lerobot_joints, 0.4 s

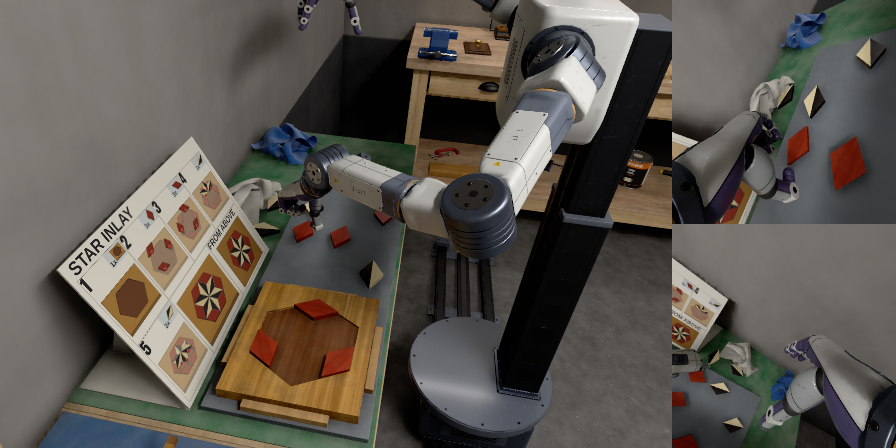R joints 112 9 -80 93 -105 98 -98, 516 70 444, 0 0 -100, 100 0 0, 96, tips 15 -12 123, 21 106 124, 4 106 125, -13 107 122, -28 104 102. L joints 43 61 -61 103 70 -45 -5, 524 246 64, -1 -1 -100, -74 67 0, 30, tips 15 -16 107, 16 -78 108, 6 -44 74, -10 -40 66, -22 -39 60. Torso joints 791. Camera 305 1139 711, 13 -80 -58, -98 -19 4
{"right_j1.pos": 111.7, "right_j2.pos": 8.5, "right_j3.pos": -79.8, "right_j4.pos": 92.6, "right_j5.pos": -104.9, "right_j6.pos": 98.3, "right_j7.pos": -98.4, "right_grip.pos": 100, "right_thumb_x.pos": 14.9, "right_thumb_y.pos": -11.9, "right_thumb_z.pos": 123.1, "right_index_x.pos": 21.1, "right_index_y.pos": 105.6, "right_index_z.pos": 124.2, "right_middle_x.pos": 3.9, "right_middle_y.pos": 106.2, "right_middle_z.pos": 125.3, "right_ring_x.pos": -12.6, "right_ring_y.pos": 106.7, "right_ring_z.pos": 121.6, "right_little_x.pos": -28.1, "right_little_y.pos": 104.4, "right_little_z.pos": 102.2, "left_j1.pos": 43.2, "left_j2.pos": 60.6, "left_j3.pos": -61.3, "left_j4.pos": 103.3, "left_j5.pos": 70.1, "left_j6.pos": -45.1, "left_j7.pos": -5.1, "left_grip.pos": 31, "left_thumb_x.pos": 15.4, "left_thumb_y.pos": -15.7, "left_thumb_z.pos": 107.3, "left_index_x.pos": 15.9, "left_index_y.pos": -77.9, "left_index_z.pos": 108.0, "left_middle_x.pos": 6.3, "left_middle_y.pos": -43.6, "left_middle_z.pos": 74.3, "left_ring_x.pos": -10.3, "left_ring_y.pos": -40.1, "left_ring_z.pos": 66.4, "left_little_x.pos": -21.7, "left_little_y.pos": -39.2, "left_little_z.pos": 59.7, "t1.pos": 790.6}

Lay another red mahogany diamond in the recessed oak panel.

{"right_j1.pos": 111.7, "right_j2.pos": 8.6, "right_j3.pos": -79.8, "right_j4.pos": 92.7, "right_j5.pos": -104.9, "right_j6.pos": 98.3, "right_j7.pos": -98.3, "right_grip.pos": 100, "right_thumb_x.pos": 14.9, "right_thumb_y.pos": -11.9, "right_thumb_z.pos": 123.1, "right_index_x.pos": 21.1, "right_index_y.pos": 105.6, "right_index_z.pos": 124.3, "right_middle_x.pos": 3.9, "right_middle_y.pos": 106.2, "right_middle_z.pos": 125.3, "right_ring_x.pos": -12.6, "right_ring_y.pos": 106.7, "right_ring_z.pos": 121.6, "right_little_x.pos": -28.1, "right_little_y.pos": 104.3, "right_little_z.pos": 102.2, "left_j1.pos": 41.5, "left_j2.pos": 55.6, "left_j3.pos": -62.1, "left_j4.pos": 102.5, "left_j5.pos": 58.5, "left_j6.pos": -44.8, "left_j7.pos": 5.6, "left_grip.pos": 32, "left_thumb_x.pos": 15.5, "left_thumb_y.pos": -15.8, "left_thumb_z.pos": 107.3, "left_index_x.pos": 15.3, "left_index_y.pos": -78.5, "left_index_z.pos": 108.0, "left_middle_x.pos": 6.3, "left_middle_y.pos": -43.7, "left_middle_z.pos": 74.4, "left_ring_x.pos": -10.3, "left_ring_y.pos": -40.1, "left_ring_z.pos": 66.4, "left_little_x.pos": -21.4, "left_little_y.pos": -39.3, "left_little_z.pos": 59.8, "t1.pos": 790.6}
